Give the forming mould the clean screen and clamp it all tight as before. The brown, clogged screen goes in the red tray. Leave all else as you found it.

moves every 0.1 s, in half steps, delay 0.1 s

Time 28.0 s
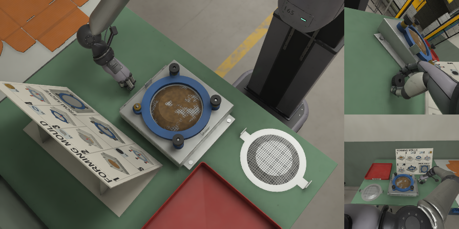C567 R454747386500600500574500432029t512518605i520559605m505559605r491535547e487669438

R503472500t500496500i500505500m500504500
R507450497t500493500i500508500m500507500r500499504
R515428496m500506500
R532406489m500505500r500499505
R553392481500502500500t500498500r500500505
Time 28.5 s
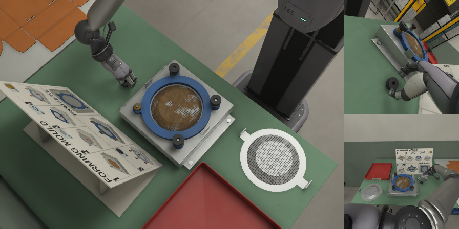C567 R455740385500600500575500434043t512512605i520568605m506567605r491534551e487666440

R573388473
R590392465
R606410460500502500500
R621432453e511474540
R630458450e507486525
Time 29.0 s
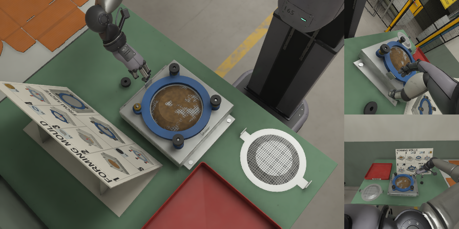C567 R469720379500600500574500433046t512510605i520568605m506569605r491534555e489655450

R637476447e504492512
R640488447498502499500
R641494445
R642498443
R641500445
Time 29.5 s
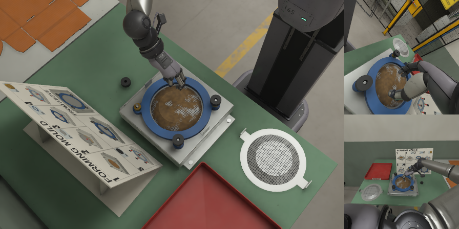C567 R495716369499600500573500432046t512510605i520568605m506569605r491534555e490653453

R638500445
R632502451500502500500
R611514460
R585526469
R553540481
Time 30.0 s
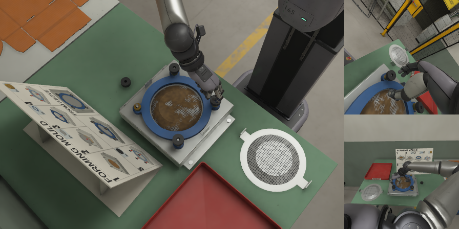C567 R519717359499600500573501431046t512510605i520568605m506569605r491534555e489647442

R529548491e495520472
R512548496498500499500e495526482
R506544499
hold
R503516500
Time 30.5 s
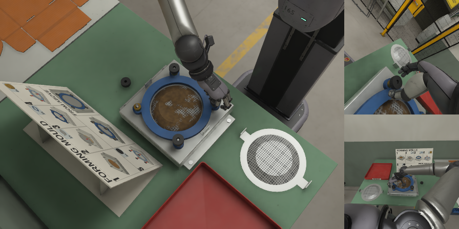C567 R524726358500600500573500431046t512510605i520568605m506569605r491534555e488649436

hold
hold
hold
hold
R506500477
R512500455
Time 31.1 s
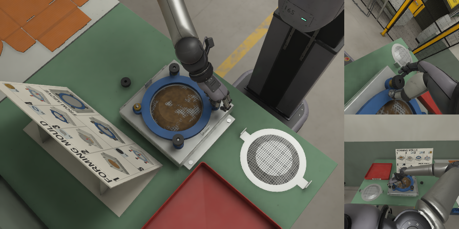C567 R524727358500600500573500431046t512510605i520568605m506569605r491534555e488650435

R520500443
R525500447
R535498461
R545498478t501507500
R547498499t504509500
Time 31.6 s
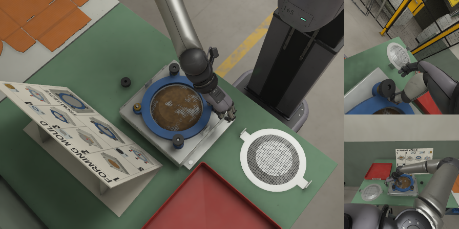C567 R527728349500600500573500431053t508504604i520568605m506569605r491534555e488649426

R543498518t507510500
R531498536t510508501
R514500546t511503501
R492500546t510497501
R474502538t507492501
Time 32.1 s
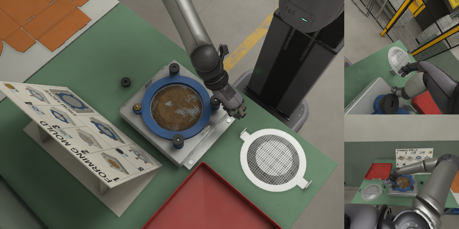C567 R534727352500600500573500432036t514520604i520568605m506569605r491534555e489646424

R461502521t503490501
R456502503t498488501
R461500482t495489500
R474498467t493491500
R491498457t492495500
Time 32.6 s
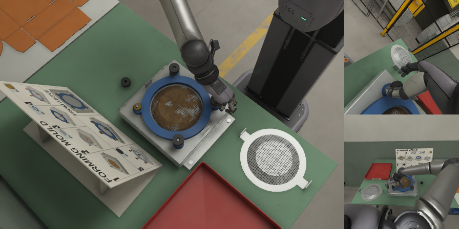C567 R527727355500600500572500431049t522507604i520568605m506569605r491534555e488648431

R509498455t491500500
R528498463t490506500e505500462
R540498477t492510500
R546498498t497512500
R545498517t503512500
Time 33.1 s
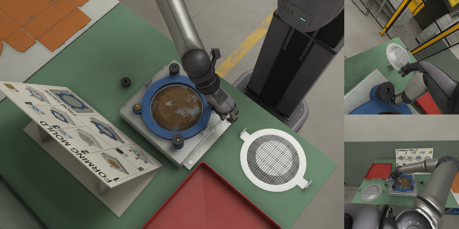C567 R529727348500600500573500431054t505502603i520568605m506569605r491534555e489648424

R532498535t507511501
R515500545t511507501
R492500546t512501501
R474502540t512494501
R460504526t509488502
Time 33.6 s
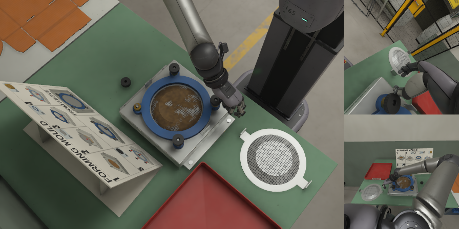C567 R533727353500600500573500432032t512524602i520568605m506569605r491534555e489646426

R454504507t504484502
R458502483t498483502
R472502466t495486501
R491500457t491491500
R509500455t490497500
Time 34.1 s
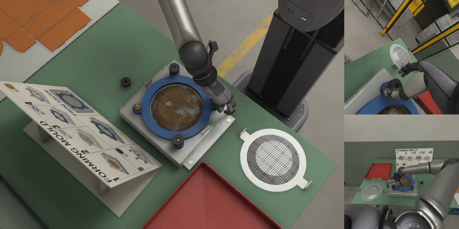C567 R526727354500600500572500431053t522503604i520568605m506569605r491534555e488648430

R527498465t491503500
R540498477t491509500
R547498496t496512500
R545498517t501513500
R532498535t507512501e499488519
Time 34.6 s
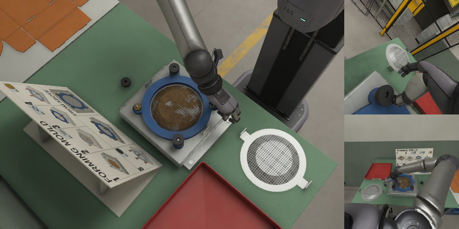C567 R530727348500600500573500432053t502504603i520568605m506569605r491534555e489647423

R516498548t512509501
R494502550t514502501
R476502542t514495502
R461504524t510488502
R453504504t504485502
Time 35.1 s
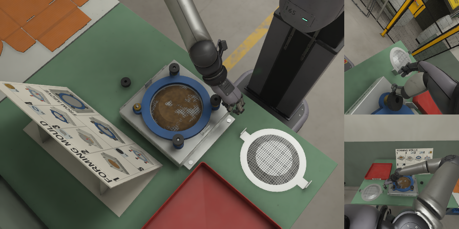C567 R532726355500600500573500432033t517523603i520568605m506569605r491534555e489646428

R459502481t498485501
R472500466t495487501
R491500457t494491500
R509500455t493498500
R527498465t492504500
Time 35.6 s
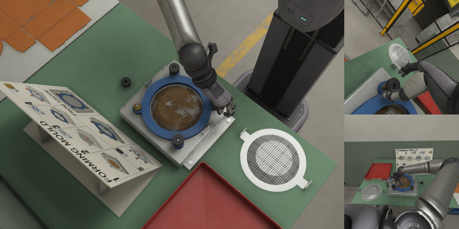C567 R526727352500600500572500431057t522499604i520568605m506569605r491534555e488648429

R540498477t490509500
R549498496t492514500
R547500516t500513500
R531500536t505511500
R511500547t508505501
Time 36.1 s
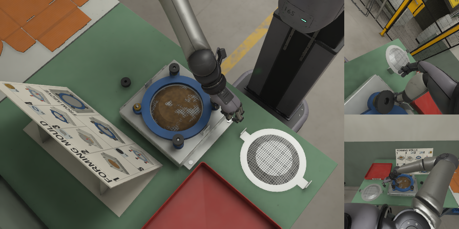C567 R533727349500600500573500432044t505512603i520568605m506569605r491534555e490646422

R488500545t508499501
R472502537t506493501
R460502518t502491501
R456500501t499490501
R462500481t496492501
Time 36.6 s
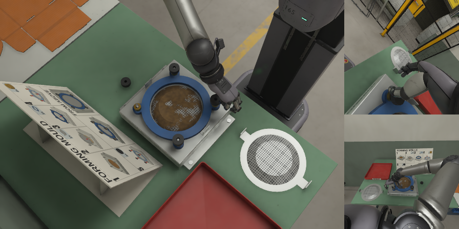C567 R530727356500600500573500431043t518513604i520568605m506569605r491534555e489645429

R475498466t494496500
R495500458t494500500
R513498458t495504500e503510461
R530500467t498506500
R541498483t501507500
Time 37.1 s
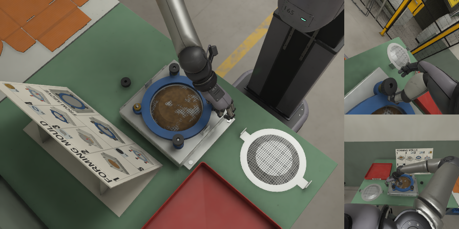C567 R527727350500600500573500431052t509504604i520568605m506569605r491534555e489648427

R545498502t504507500
R541498519t506505500
R528500537t507502500
R511502547t508498501
R490502552t506495501
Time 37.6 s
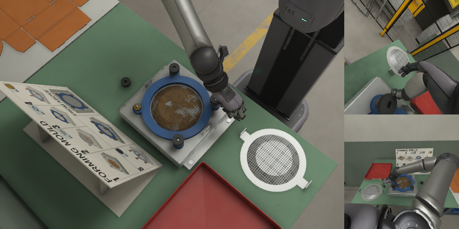C567 R534726350500600500573500432039t511517604i520568605m506569605r491534555e490645423

R470502550t503492501
R451500532t500492500
R444498514t499494500
R454498502t498497500
Rt497500500
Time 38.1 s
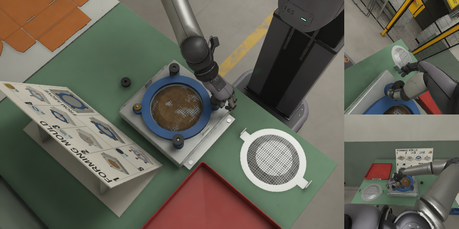C567 R527727358500600500573500431048t516508605i520568605m506569605r491534555e488646433

Rt497502500
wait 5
R501500498
hold
hold
hold
R503500500500498500500t500504500i500496500m500496500
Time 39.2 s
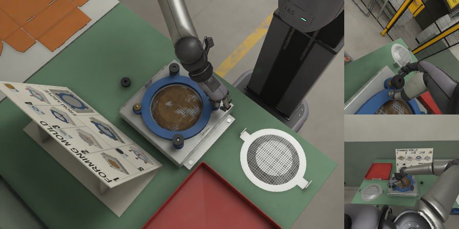C567 R524727357500600500573500431047t513510605i520568605m506569605r491534555e488648434

R503500500500496500500t500512500i500488500m500488500
Ri500488500
R501498498500494500500t500501500i500499500m499500500
R503498500500494500500t500506498i499498499m499498499
R503498500500492500500t501511497i499496498m500496498r500500498
